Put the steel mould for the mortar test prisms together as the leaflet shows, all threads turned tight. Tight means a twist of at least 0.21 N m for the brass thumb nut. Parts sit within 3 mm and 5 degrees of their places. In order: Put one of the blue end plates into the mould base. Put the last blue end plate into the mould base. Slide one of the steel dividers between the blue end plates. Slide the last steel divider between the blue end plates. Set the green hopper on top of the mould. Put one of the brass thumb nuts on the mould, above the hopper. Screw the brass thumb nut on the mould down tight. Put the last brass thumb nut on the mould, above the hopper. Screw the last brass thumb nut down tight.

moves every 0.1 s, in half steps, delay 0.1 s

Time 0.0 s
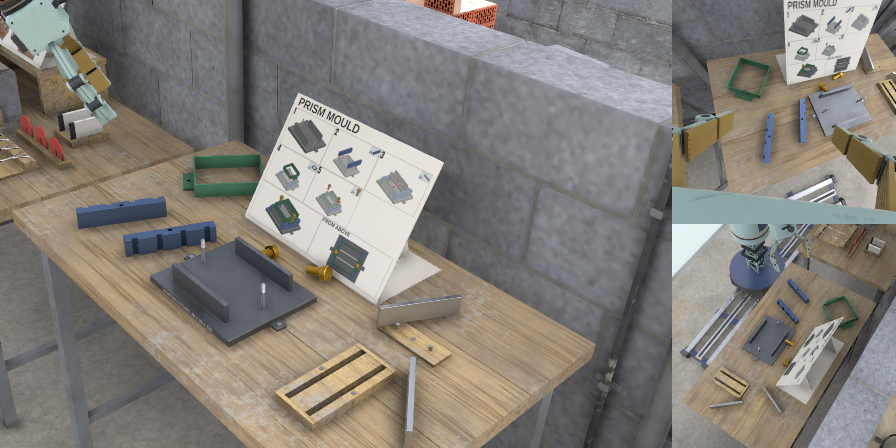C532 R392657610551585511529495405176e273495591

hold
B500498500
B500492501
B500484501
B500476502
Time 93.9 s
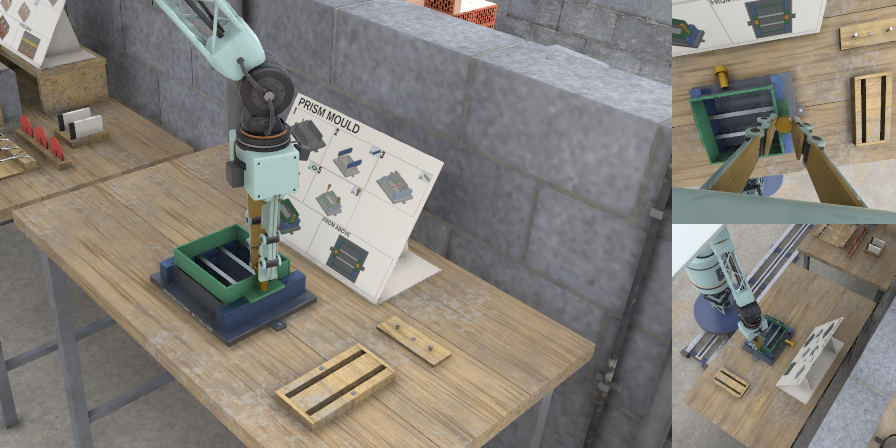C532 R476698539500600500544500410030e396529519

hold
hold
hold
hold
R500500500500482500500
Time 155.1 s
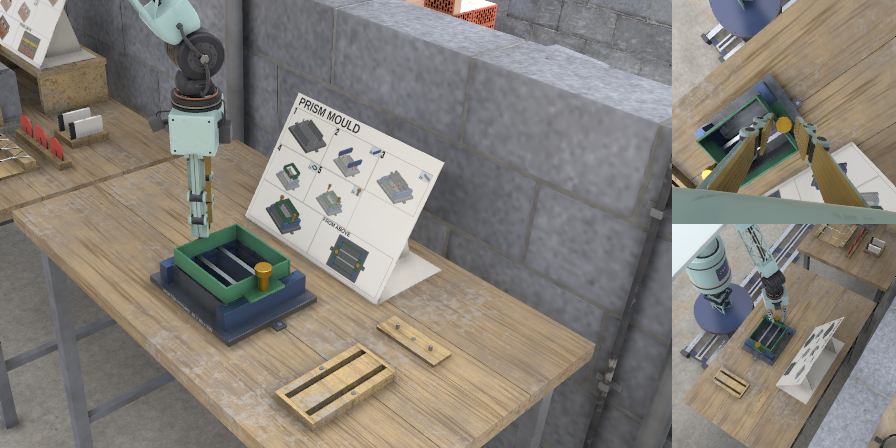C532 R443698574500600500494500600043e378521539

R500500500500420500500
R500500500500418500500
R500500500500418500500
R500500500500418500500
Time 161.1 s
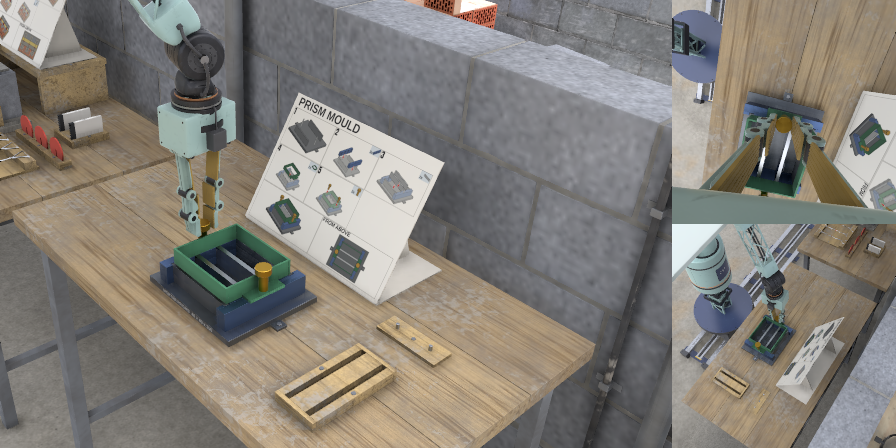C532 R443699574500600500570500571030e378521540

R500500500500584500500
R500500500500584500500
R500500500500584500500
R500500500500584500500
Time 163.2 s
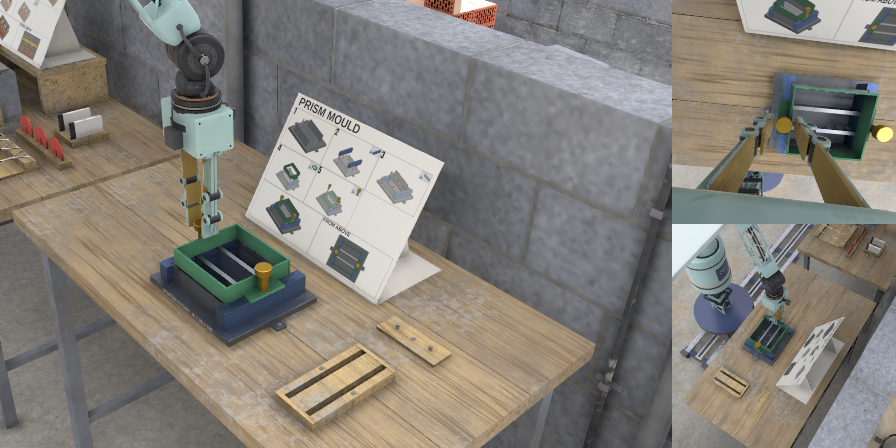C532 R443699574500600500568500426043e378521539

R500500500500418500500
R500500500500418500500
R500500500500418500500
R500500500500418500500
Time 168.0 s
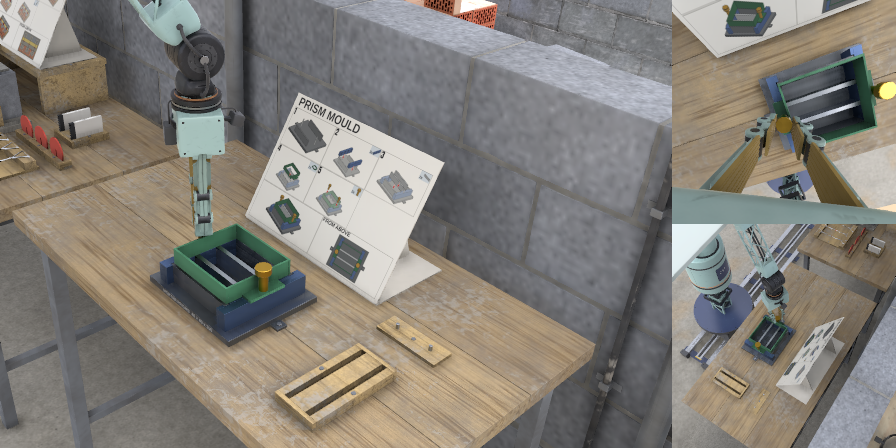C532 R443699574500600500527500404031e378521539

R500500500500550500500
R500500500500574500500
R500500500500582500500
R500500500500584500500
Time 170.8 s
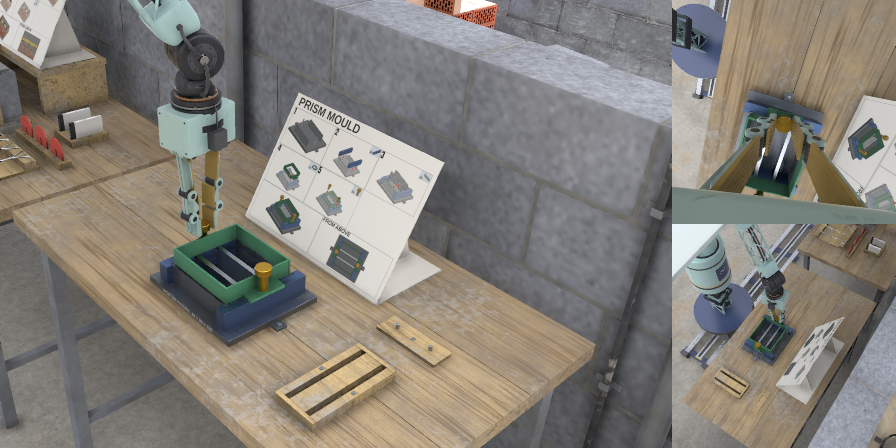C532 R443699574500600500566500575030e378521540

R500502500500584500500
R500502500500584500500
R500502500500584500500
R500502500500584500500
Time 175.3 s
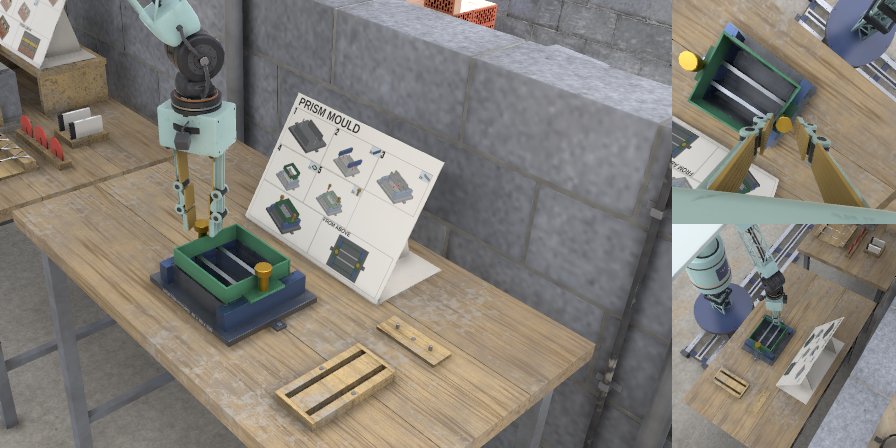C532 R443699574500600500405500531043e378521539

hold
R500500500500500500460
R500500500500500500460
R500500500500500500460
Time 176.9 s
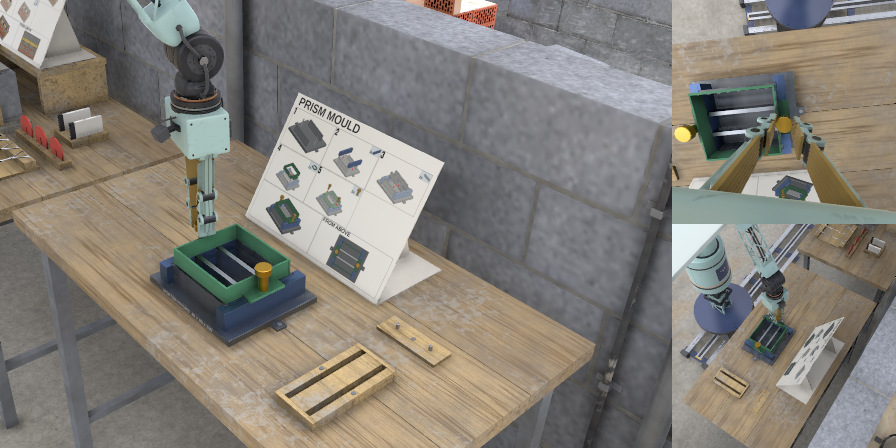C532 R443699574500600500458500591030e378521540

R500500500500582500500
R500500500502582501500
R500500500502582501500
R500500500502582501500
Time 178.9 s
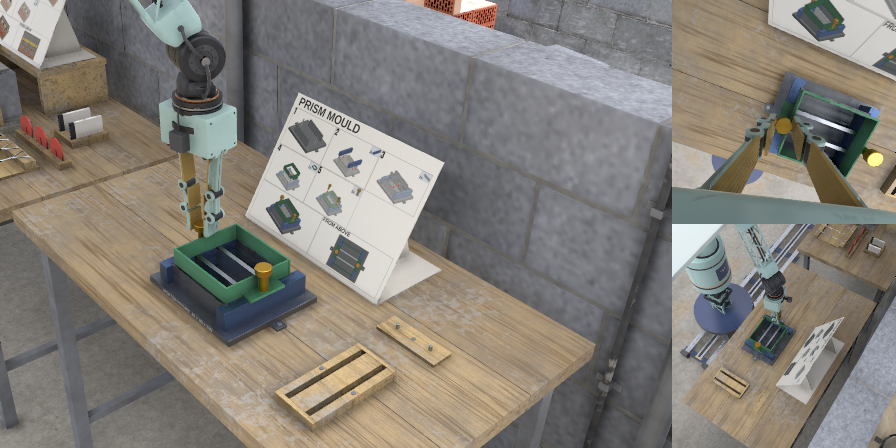C532 R443699574499600500580500440031e379522540

hold
hold
R500500500499504502519
hold
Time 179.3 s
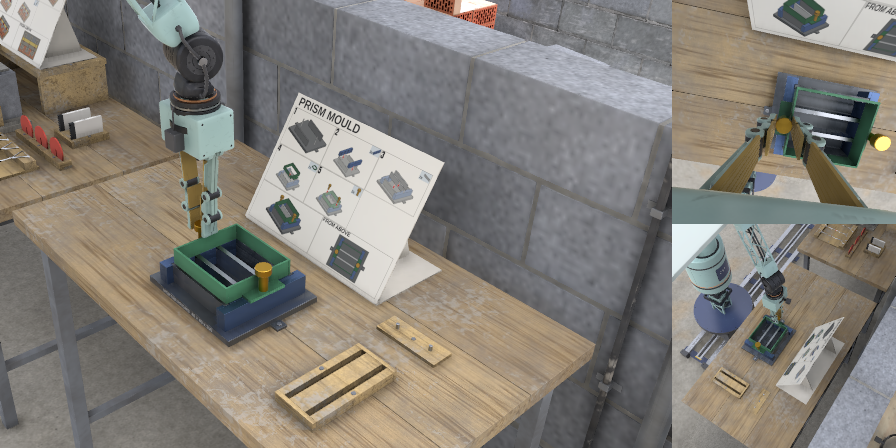C532 R443699574501600500571500430030e378521540

hold
hold
R500500500500500500500
hold
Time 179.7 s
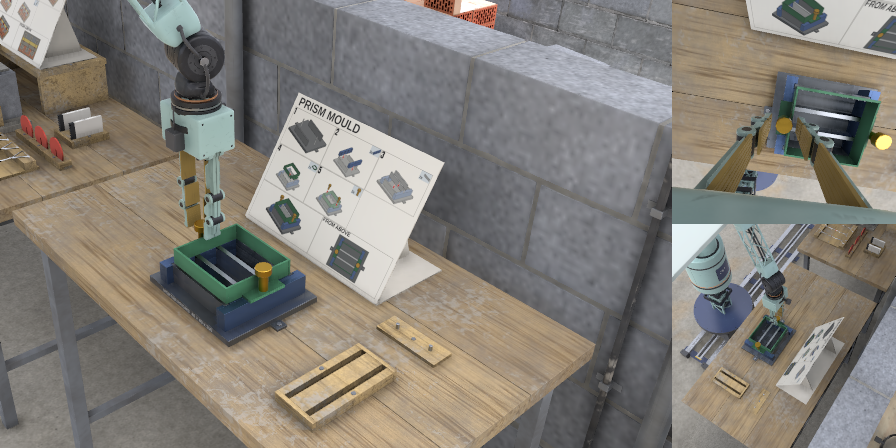C532 R443699574500600500571500429050e379522540

hold
R500496500500500500540
R500474500500500500540
R501448498500500500540
R497422497501500496540
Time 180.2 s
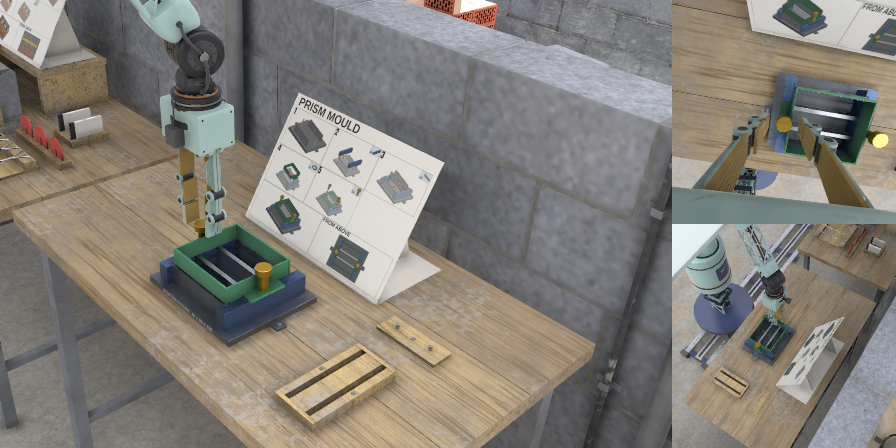C532 R443696574500600500571500429065e377521539

R489410495503500495540
R469400485503500495534
R450406472
R427430462499500502500
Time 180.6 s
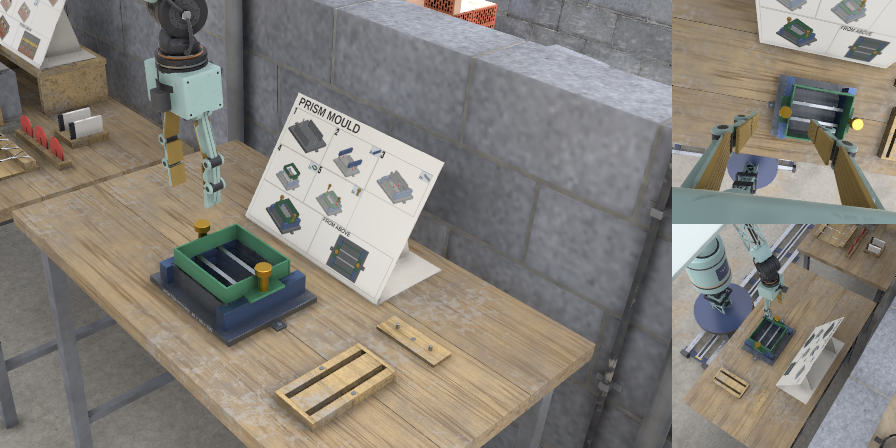C532 R439676572504600502571499429105e364510532

R416454457496500507500
R426476461495500509500
R444486470
R469494483496500507500
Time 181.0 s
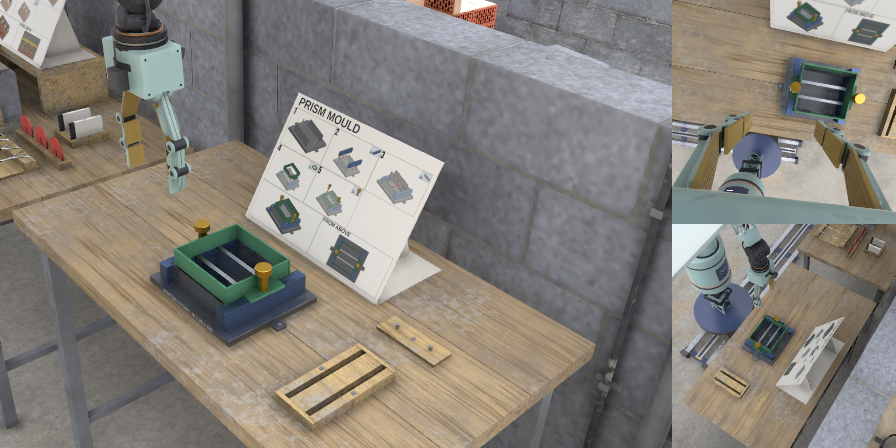C532 R423667563502600502571499429121e348500523

R489500495497500505500
hold
hold
hold
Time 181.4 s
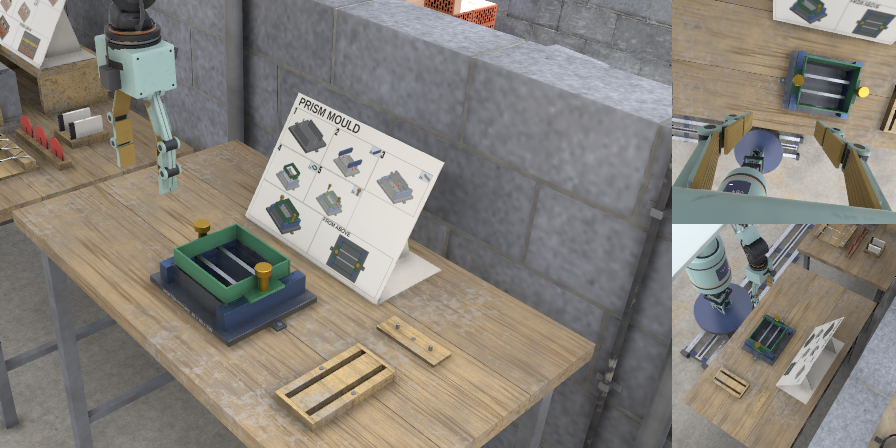C532 R421667562501600500571500429121e345500522

hold
hold
hold
hold
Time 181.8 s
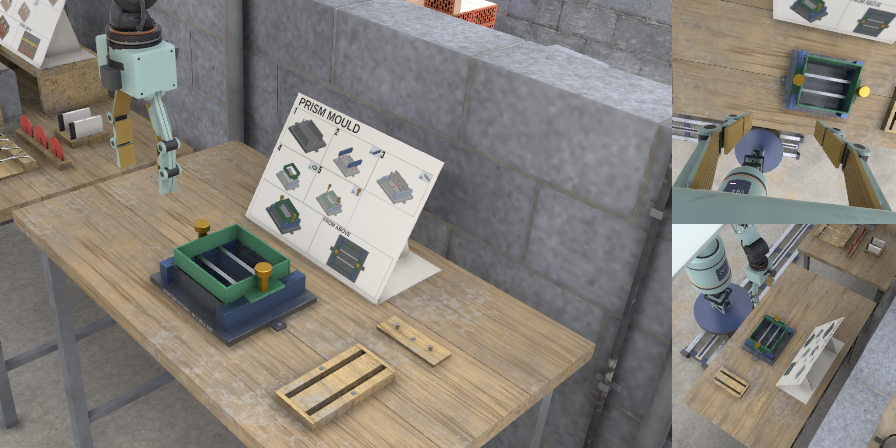C532 R421667562500600500571500429121e346500522

hold
hold
hold
hold
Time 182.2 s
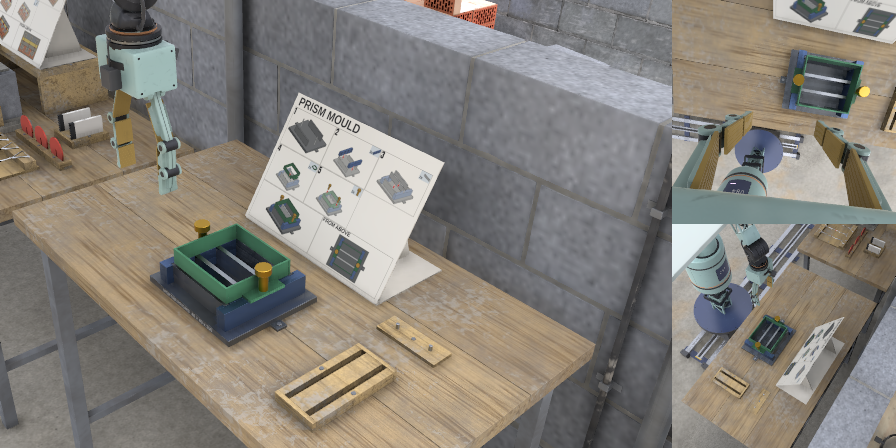C532 R421667562500600500571500429121e346500522

done
